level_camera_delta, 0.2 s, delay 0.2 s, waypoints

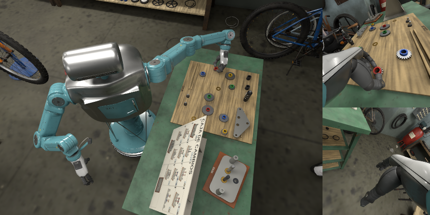R -435 1009 209, -3 100 9, 26 10 -96, 96, tips 15 -12 123, 21 106 124, 4 106 125. L 312 1011 860, -34 94 -8, -23 0 97, 12, tips 17 -28 107, 18 -65 108, 6 -43 74. Base. Camera 1026, -5 87 49, 100 6 0

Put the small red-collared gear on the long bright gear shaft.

R500499500500500500500 L500500500500499499497t500499500i500505500m500500500 B500500500
